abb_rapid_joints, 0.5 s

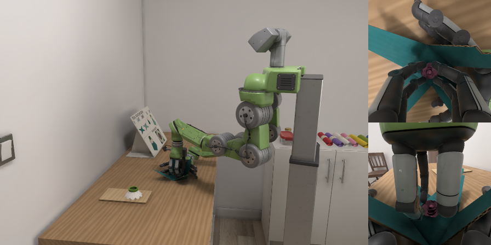R joints 3 -5 56 25 119 -112 22, 503 31 34, -2 99 -13, 100 2 -1, 126, tips 18 -101 127, 18 102 129, -18 98 133, -18 -102 129. L joints -23 -6 85 22 45 -126 152, 507 18 28, 0 0 -100, -10 -100 0, 8, tips 19 10 145, 18 -14 146, -18 -14 146, -18 15 147. Torso joints 615. Base. Camera -142 1403 657, 39 -89 -22, -91 -40 0
T_ROB_R: MoveAbsJ [2.7,-4.5,55.6,24.9,118.5,-112.2,22.4], vmax, fine, tool0;
T_ROB_R: g_MoveTo 126.1;
T_ROB_R: Set_thumb [18.3,-101.3,127.3];
T_ROB_R: Set_index [18.4,101.6,129.0];
T_ROB_R: Set_middle [-18.4,98.2,133.0];
T_ROB_R: Set_ring [-18.4,-102.0,128.7];
T_ROB_L: MoveAbsJ [-22.7,-5.6,84.6,21.9,44.8,-126.1,151.6], vmax, fine, tool0;
T_ROB_L: g_MoveTo 8.4;
T_ROB_L: Set_thumb [19.4,10.2,145.1];
T_ROB_L: Set_index [18.4,-14.2,146.0];
T_ROB_L: Set_middle [-18.4,-14.0,146.2];
T_ROB_L: Set_ring [-18.4,15.0,146.6];
Set_torso [615.4];
Set_base [0.0,0.0,0.0];

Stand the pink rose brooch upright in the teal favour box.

T_ROB_R: MoveAbsJ [2.0,-4.7,55.6,25.2,118.2,-111.0,22.1], vmax, fine, tool0;
T_ROB_R: Set_thumb [18.3,-100.2,127.2];
T_ROB_R: Set_index [18.4,102.3,128.8];
T_ROB_R: Set_middle [-18.4,96.7,134.0];
T_ROB_R: Set_ring [-18.4,-93.0,135.7];
T_ROB_L: MoveAbsJ [-22.7,-5.7,84.4,22.1,44.6,-125.8,151.4], vmax, fine, tool0;
T_ROB_L: g_MoveTo 0.0;
T_ROB_L: Set_thumb [18.5,4.2,142.3];
T_ROB_L: Set_index [18.4,-1.2,141.0];
T_ROB_L: Set_middle [-18.4,-1.1,141.0];
T_ROB_L: Set_ring [-18.4,-0.9,140.5];
Set_base [-0.1,0.0,0.0];
